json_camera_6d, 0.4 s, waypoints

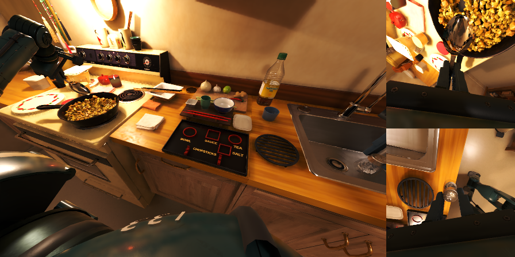R 410 64 280, 0 74 68, 8 68 -73, 28. L -551 -209 541, -46 30 84, -9 92 -39, 8. Base. Head 20 42. Camera 421, 0 -74 -67
{"right": {"position": [0.410, 0.064, 0.280], "rotation": [0.997, -0.056, 0.061, 0.082, 0.675, -0.733], "gripper": 0.028}, "left": {"position": [-0.551, -0.209, 0.541], "rotation": [0.885, 0.254, 0.389, -0.094, 0.918, -0.385], "gripper": 0.008}, "base": [0.000, 0.000, 0.000], "head": [0.350, 0.735]}

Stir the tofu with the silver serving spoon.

{"right": {"position": [0.410, 0.064, 0.280], "rotation": [0.997, -0.055, 0.061, 0.082, 0.676, -0.733], "gripper": 0.019}, "left": {"position": [-0.515, -0.185, 0.532], "rotation": [0.928, -0.022, 0.371, 0.160, 0.924, -0.346], "gripper": 0.000}, "base": [0.000, 0.000, 0.000], "head": [0.350, 0.734]}
